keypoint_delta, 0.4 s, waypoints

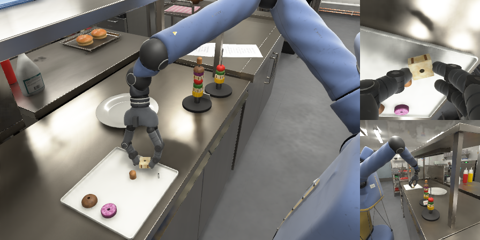R -114 631 639, 2 93 -38, 97 -12 -23, 33, tips 0 -24 179, 15 28 181, -15 35 178. Base. Camera 1552, 1 59 81, 100 -1 0

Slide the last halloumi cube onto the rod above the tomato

R549445553497497506463501497t500504499i500494499m500500500 B500500500
